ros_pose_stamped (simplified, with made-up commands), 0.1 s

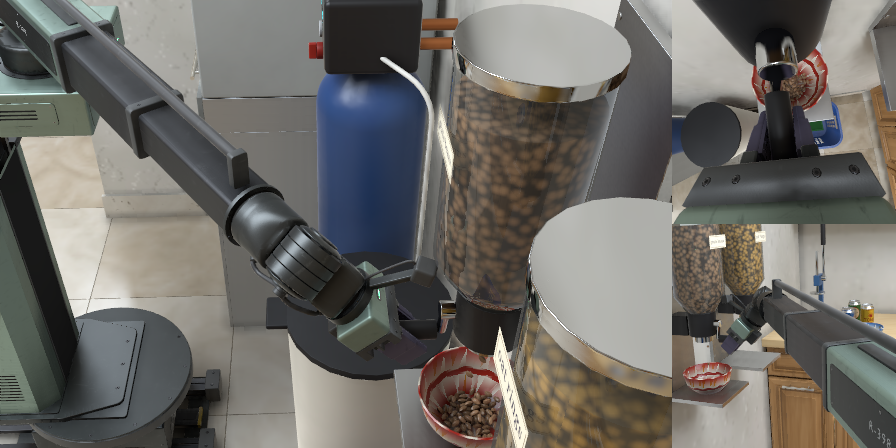R 650 -690 1102, 67 0 -74, 0 -100 0, 23. Base. Camera 535 -1331 1836, 3 76 -65, 100 -4 0
pose: {position: {x: 0.6495, y: -0.6898, z: 1.1017}, orientation: {x: -0.932, y: 0.000, z: -0.362, w: 0.001}}
gripper: {position: 0.0235}
base: {forward: 0.0000, left: 0.0000, turn_left: 0.000}

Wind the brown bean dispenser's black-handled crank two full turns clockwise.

pose: {position: {x: 0.6510, y: -0.6663, z: 1.1157}, orientation: {x: -0.913, y: -0.001, z: -0.408, w: 0.000}}
gripper: {position: 0.0189}
